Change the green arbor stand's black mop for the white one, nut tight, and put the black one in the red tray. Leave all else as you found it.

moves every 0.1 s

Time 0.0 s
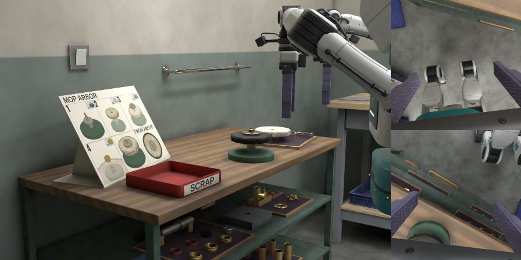C510 R606547649500600500475500403128e677496667 L563549588500600500525500597128e561494514

hold
R500498500 L500498500
R500493500e500493500 L500493500e500493500
R500487500e500486500 L500486500e500486500
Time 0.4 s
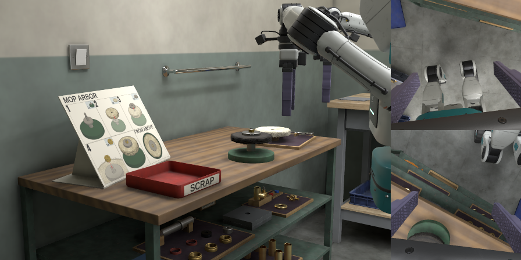C510 R606545649500600500475500403128e677495667 L563547588500600500525500597128e561493514

R500481500e500481500 L500481500e500481500
R500476500e500479499 L500476500e501479500
R500476500e500478499 L500476500e501479501
R500479500e500479500 L500479500e500480500
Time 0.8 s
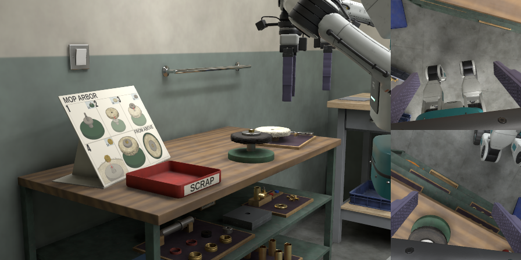C510 R606535649500600500474500403128e677486667 L563536588500600500525500597128e561484514

R500479500e500479500 L500479500e500479500
R500479500e500479500 L500479500e500479500
R500479500e500479500 L500480500e500479500
R500480500e500480500 L500481500e500480500
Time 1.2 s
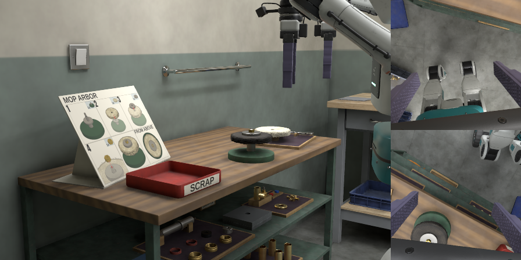C510 R606525649500600500475500403128e677477667 L563527588500600500525500597128e561475514

R500481500e500481500 L500481500e500480500
R500480500e500480500 L500480500e500480500
R500480500e500480500 L500480500e500480500
R500481500e500480500 L500480500e500480500
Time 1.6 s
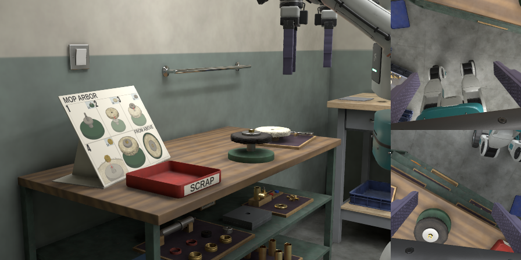C510 R606517649500600500475500403128e677468667 L563519588500600500525500597128e561466514

R500481500e500480500 L500481500e500480500
R500483500e500482501 L500483500e499481500
R500489500e500486502 L500489500e498485499
hold
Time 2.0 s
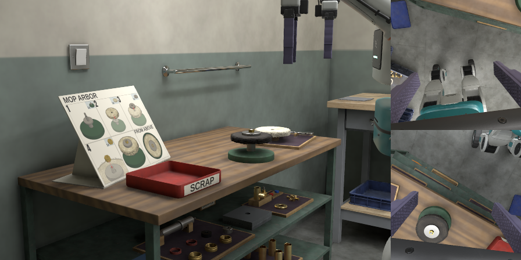C510 R606511649500600500475500403128e677460667 L563513588500600500525500597128e561458514

hold
hold
hold
hold
B500500499
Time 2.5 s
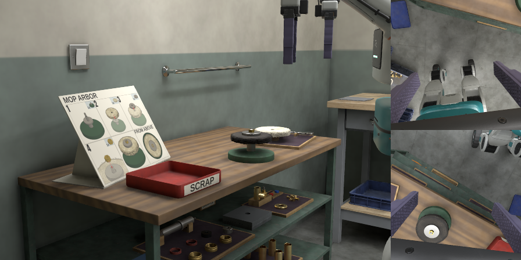C510 R606511649500600500475500403128e677460667 L563513588500600500525500597128e561458514

B500500493
B500500482
B500500470
R501500500 L501500501 B500500459
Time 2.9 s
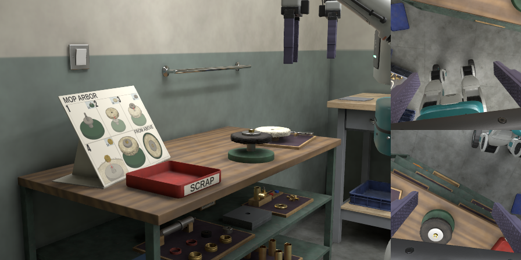C510 R611511651500600500470500405128e683460666 L565513592500600500530500595128e559458519

R501500500 B500500449
B500500440
R501500501 B500500434
L501499501 B500500428
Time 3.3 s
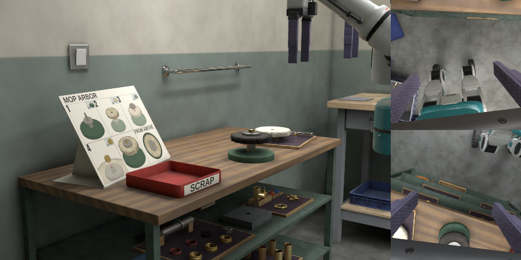C510 R630511656500600500453500412128e703460657 L575513606500600500546500589128e556458535

R501499500 B500500425
B500500423
B500500424
B500500426
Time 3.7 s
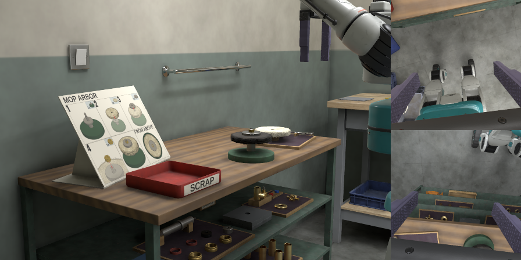C510 R656511657500600500434500425128e727460641 L590513621500600500566500575128e555458556

B500500430
B500500436
B500500444
B500500453
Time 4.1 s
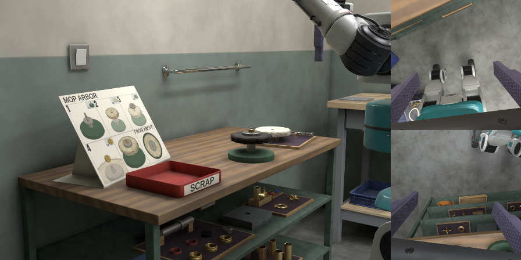C510 R677511653500600500421500439128e744460624 L606513631500600500579500561128e559458574

R499500500 L499500500 B500500464
B500500475
R499500500 B500500487
R499500500 L499501499 B502500500
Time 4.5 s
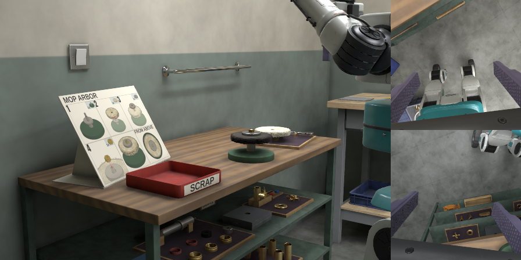C510 R686511650500600500416500446128e750460615 L613513634500600500584500554128e561458581

B510500517
B520501534
R497501503 L497500502 B529501549
L496500502 B536502559
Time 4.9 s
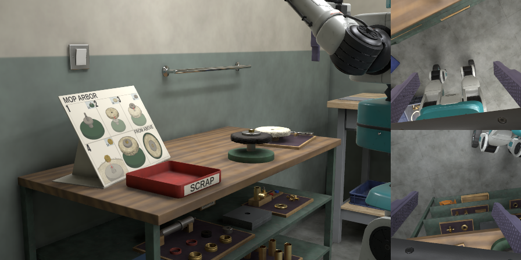C510 R672511660500600500421500438128e739460631 L601513636500600500579500562128e554458579

L498500500 B540502564
B539502565
B535502560
R500499499 B529502550
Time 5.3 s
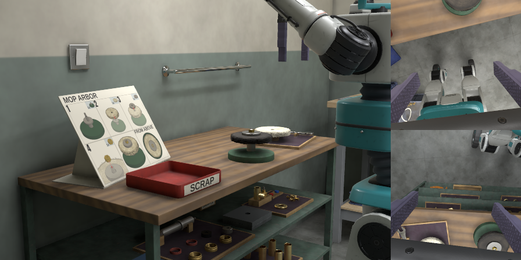C510 R638511676500600500435500424128e710460660 L573513639500600500565500576128e539458574

B521501535
B511500518
R503500499 L503499500
R504500499
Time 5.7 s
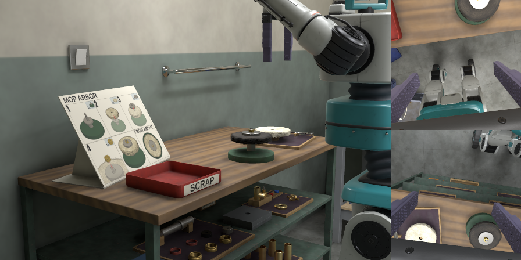C510 R626511680501600500440500420128e699460669 L564513639500600500560500580128e534458571

hold
hold
hold
hold
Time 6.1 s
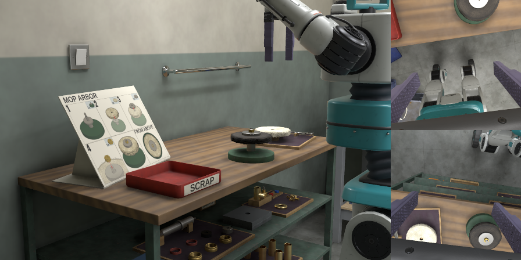C510 R627511679500600500440500420128e700460669 L564513639500600500560500580128e534458571

hold
R495514513503502504500 L492504487500498500500
R489529527507505508500 L484508474500496500500
R486538535510507510500e512531512 L481510469500495500500
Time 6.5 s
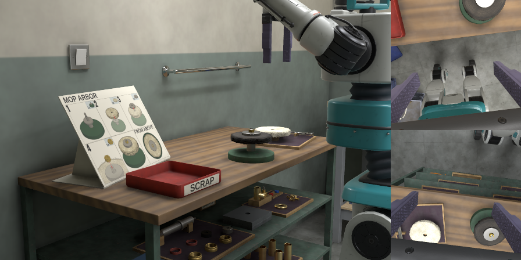C510 R625517685494600505437500422128e702465672 L561514633500600500558500582128e529458566

R485541539513508511500e512531510 L481509468500495500500
R485543542514508510500e510527508 L482509468500495500500
R485543543515508509500e506517504 L481510468499495500500
R486543543516508508500e501510504 L481510468499495500500
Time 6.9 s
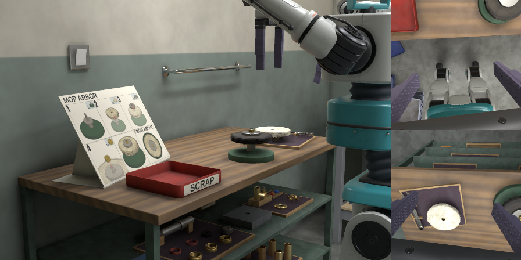C510 R619536703482595525428505431128e705476676 L553519619500600501551500586128e520460552

R487542543517509507500 L481509468499495500500
R487540544516512507500 L481509468499495500500
R487538546514515510460 L481510468499495500500e490508465
R487534549510522515460 L481510468499495500500e492508464
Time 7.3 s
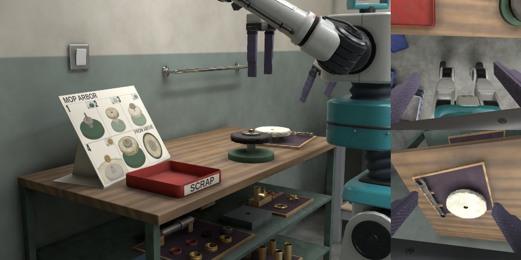C510 R613554722479585549416510447128e701484682 L544523605500600501544500590128e514463537

R488529549504528521460 L481509468499495500500e492510464
R489519545497531527460 L481509468499495500500e493512464
R491510539492531531460 L481510467499495500500e495513464
R493503534487531532460 L481510467500495500500e498514464
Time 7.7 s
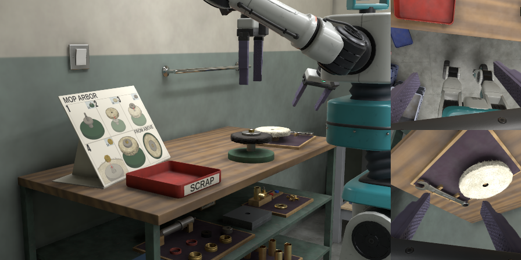C510 R608563741472577557404474488088e699494687 L536527591500600500537500593128e511468520

R494500531484530531460 L481510468500495500500e500515464
R494499530482530530463 L481509469499495500500
R494500530480529529500 L481509469499495500500
R494500529479529528500 L481510468499495500500
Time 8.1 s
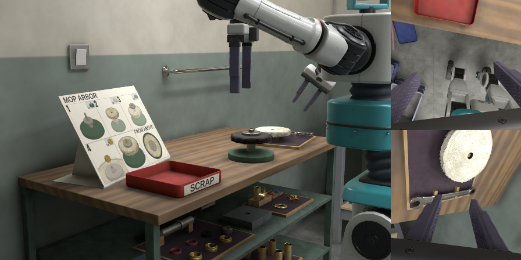C510 R606563755462577551431439540048e698498688 L527531577500600501530499595128e512476504

R494500529478529527500 L481510467499495500500
R494499529477529525500 L481510468499495501500
R494500529476529524500 L481510468499495501500
R494501528475529523500 L481509468500495500500
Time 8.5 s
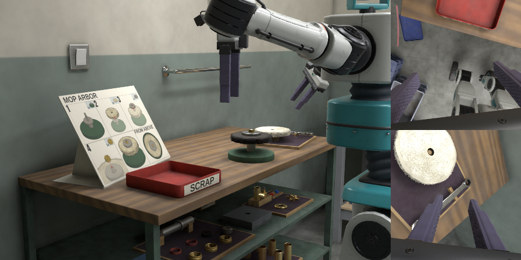C510 R603563767452577542483445582044e694507691 L519536563500600500523500597128e515485490

R494503528473529521500 L480509468500495500500
R494508527473528519500 L481510468499495500500
R495515525475526517500 L482510469499495500500
R496519520480521513500 L483508472499495501500
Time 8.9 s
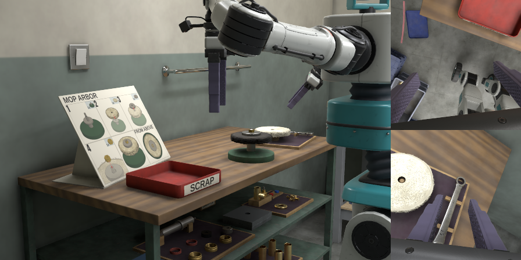C510 R601567779445577532533484593044e681520695 L511540549501600500515499599128e522494478

R498519515486515508500 L486506477499496501500
R499512509493508504500 L492504487
R500504503498503501500
R501500501 L500500500
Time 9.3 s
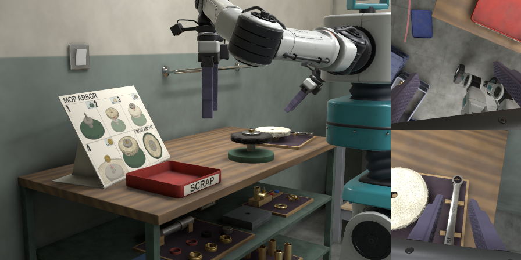C510 R600572783442576529546501589044e674524697 L507542543500600500512500599128e525498474

hold
R500503500 L500500500
R500515500
R500529501501500499500
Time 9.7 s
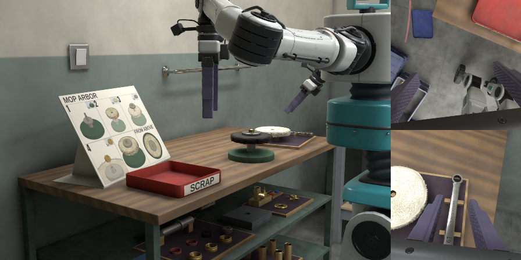C510 R600574783443576530546500589044e674525697 L507542543500600500512500599128e525498474

R500537501
R500537501
R500531500
R500524500
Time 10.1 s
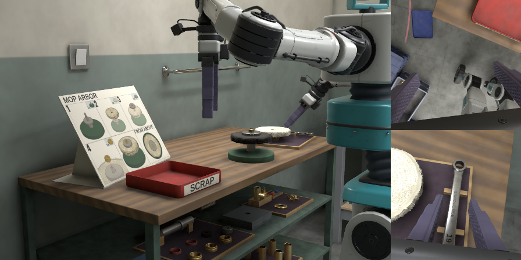C510 R600590783443577530546499589044e671530696 L507542543500600500512500599128e525498474

R500521500
R500518500
R500511500
hold
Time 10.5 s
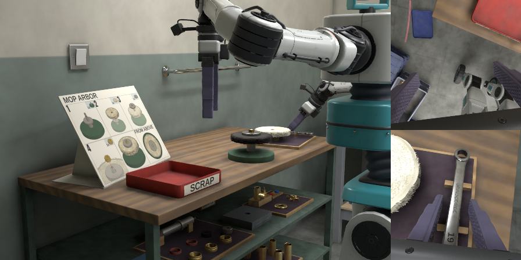C510 R600597783443577530546499589044e669533695 L507542543500600500512500599128e525498474

hold
R500499500500500500460
R500500500500500500460
R500500500500500500460
hold
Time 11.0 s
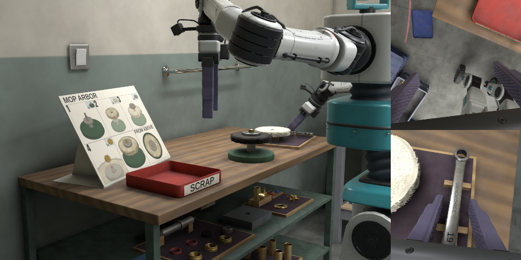C510 R600597783443577530547499588036e669533695 L507542543500600500512500599128e525498474

R500500500500500500464
hold
R500498500
R500490500
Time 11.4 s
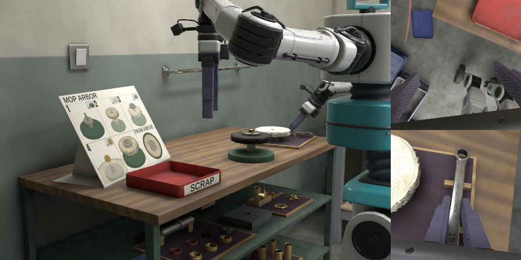C510 R600597783444577530546499589019e669533695 L507542543500600500512500599128e525498474

R500481500
R500478500
R500481500
R500489500
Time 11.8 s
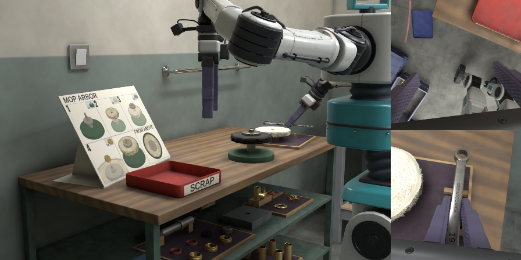C510 R600588783444577531547499588019e671530696 L507542543500600500512500599128e525498474

hold
hold
hold
R497483495
R494465488
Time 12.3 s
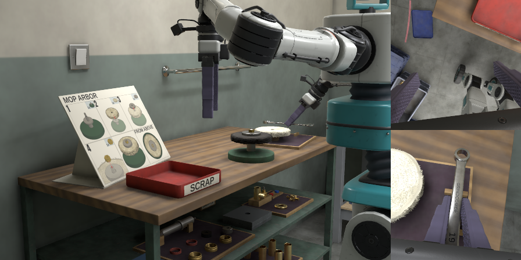C510 R599586782443577530547499588019e673528696 L507542543500600499512501599128e525498474

R491457478500500500500
R485459468
R479470459
R476481452
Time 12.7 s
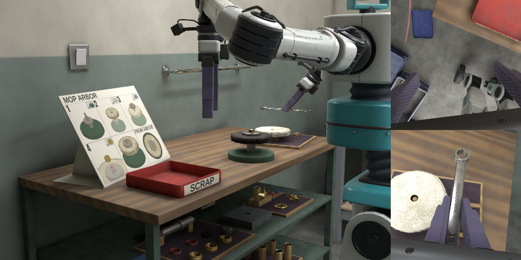C510 R593569769444577531547499588019e683520694 L507542543500600500512500599128e525498474

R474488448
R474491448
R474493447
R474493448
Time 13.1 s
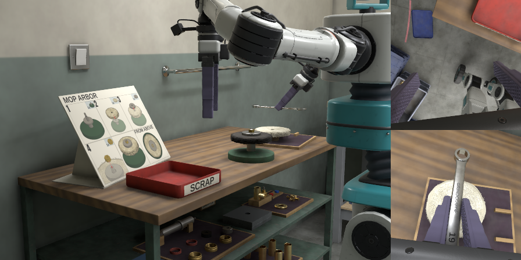C510 R582565747444577531547499588019e688516693 L507542543500600499512501599128e525498474

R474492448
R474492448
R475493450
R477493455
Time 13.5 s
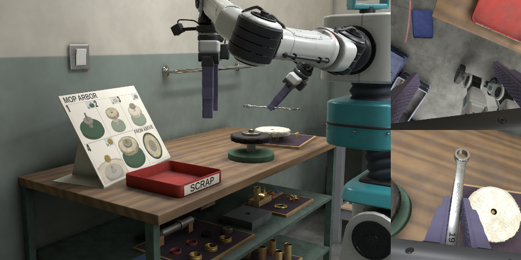C510 R571562724444577531547499588019e683521695 L507542543500600499512501599128e525498474

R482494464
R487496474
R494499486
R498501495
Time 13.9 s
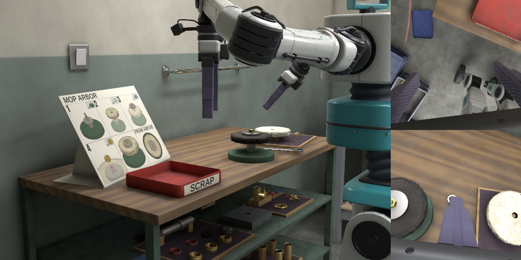C510 R565560713443577531547499588000e676526696 L507542543500600500512500599128e525498474

hold
hold
R506516498500499500540
R512532497500497500540
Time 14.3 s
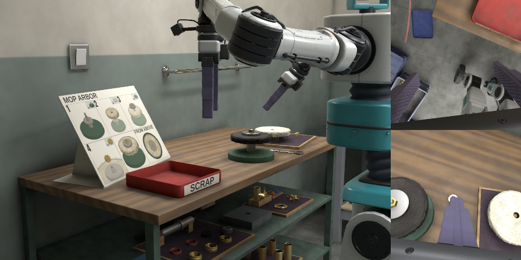C510 R565563712443577530546499589000e677526695 L507542543500600500512500599128e525498474

R515541496499496501540
R515543496499497501540
R513536497500497500540
R510526498500498500520
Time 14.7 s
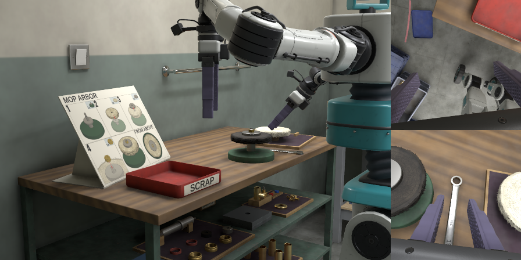C510 R572580710441576527542500591048e686523692 L507542543500600500512500599128e525498474

R505514498500499500500
R502504499
hold
hold
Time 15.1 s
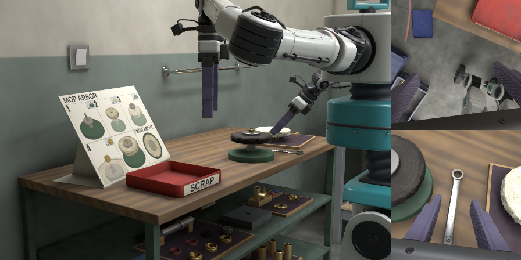C510 R573584710441576526541500591050e688523692 L507542543500600500512500599128e525498474

hold
hold
R500511501498500494488
R500522500495500488500
R500526499494500486500
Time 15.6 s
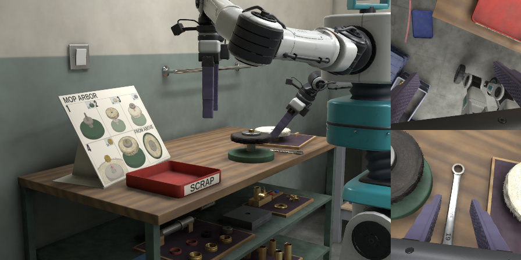C510 R573588710448582523541500591050e683528692 L507542543500600500512500599128e525498474

R501525499494500487500
R501521499496500491500
R500518499498500494500
R500516500
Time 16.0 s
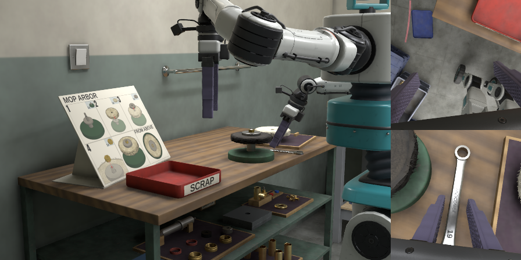C510 R573598710460590518541500591038e675534693 L507542543500600500512500599128e525498474

R500513500
R501508500
hold
hold
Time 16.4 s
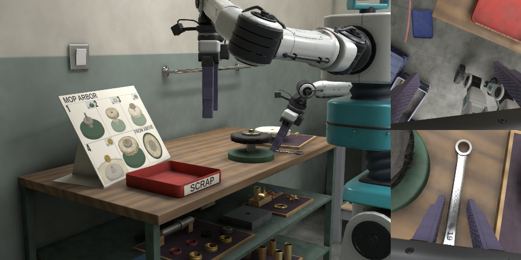C510 R573601710461590518541500591038e674536692 L507542543500600500512500599128e525498474

R500501500500500500462
hold
hold
hold
hold
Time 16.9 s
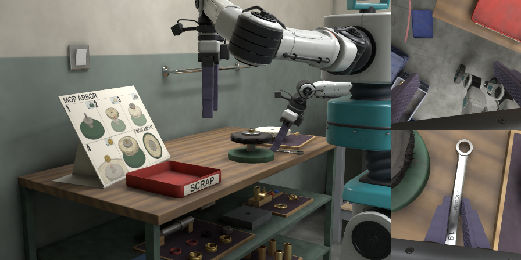C510 R573601710461590517541500591019e675536692 L507542543500600500512500599128e525498474

hold
R500499501
R500490501
R500480500
R499475500
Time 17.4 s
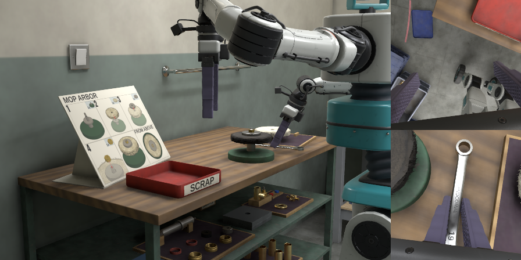C510 R573596710461590518541500591019e675534693 L507542543500600500512500599128e525498474

R500478500
R500487500
hold
R500499500
hold
R500497500
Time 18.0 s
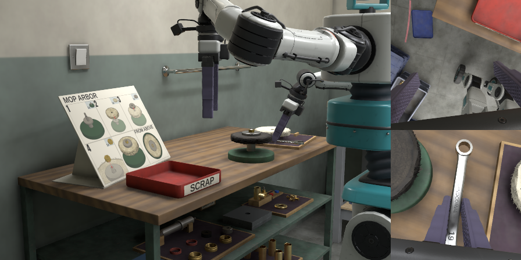C510 R573592710461590518541500591019e675532694 L507542543500600500512500599128e525498474

R499484500
R498468500
R497456501
R494451502
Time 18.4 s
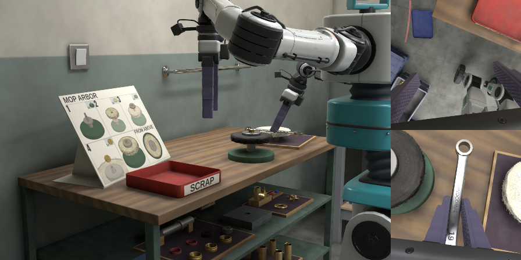C510 R573580710461590518541500591019e673529695 L507542543500600500512500599128e525498474

R489453502
R485459503
R485469504500500499500
R487478504
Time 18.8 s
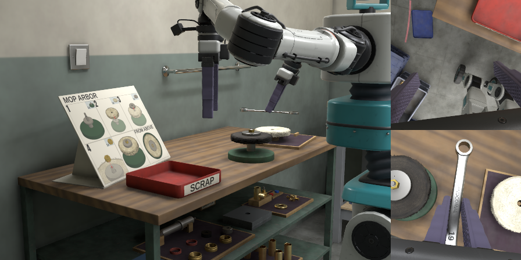C510 R567562712462591517541500591019e663527698 L507542543500600500512500599128e525498474

R492489502
hold
hold
hold
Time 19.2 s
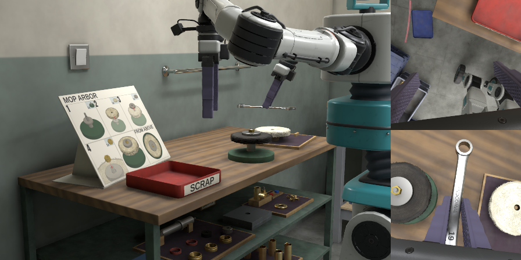C510 R565559712462591518541500591019e660527699 L507542543500600500512500599128e525498474

R482503498500504500500
R462508495499508500500
R449512492500510500500
R444513492501511501500
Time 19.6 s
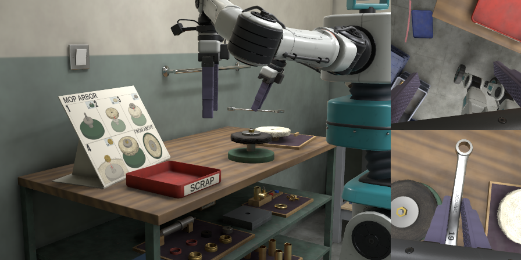C510 R552563710464591520549500587019e645530698 L507542543500600499512501599128e525498474

R442513492501512501500
R442513491500512501500
R446514491500511501500
R456514492501509501500
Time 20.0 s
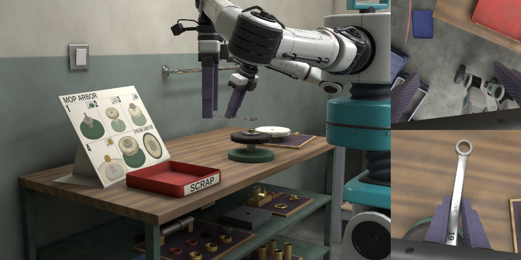C510 R527569707468591526564500577019e620531690 L507542543500600499512501599128e525498474

R476517492501506501500
R496520492501503501500
R507515493
R511507493
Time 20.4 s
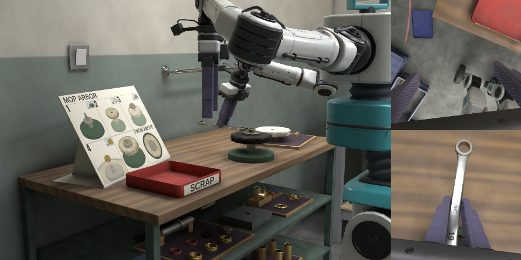C510 R522576704469590529568500573019e616534686 L507542543500600500512500599128e525498474

R512502493
R512500494
R512500494
R515502491
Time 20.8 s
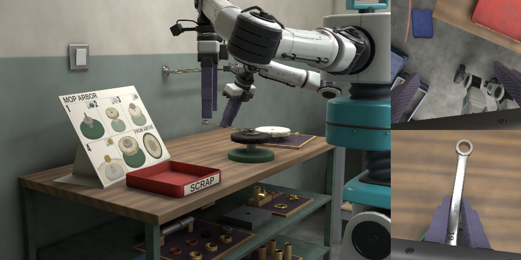C510 R526576702467589531569501572019e620536688 L506542543500600499512500599128e525498474

R514502492498499497500
hold
hold
hold
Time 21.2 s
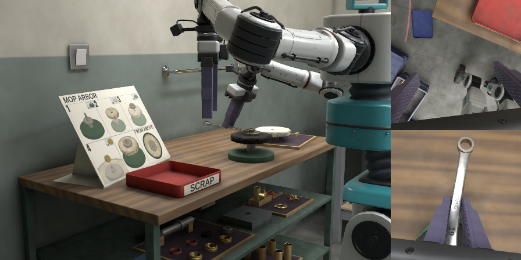C510 R527576701468590530570501572019e622536688 L507542543500600500512500599128e525498474

R499501499
R491500504
R484495508
R483490509
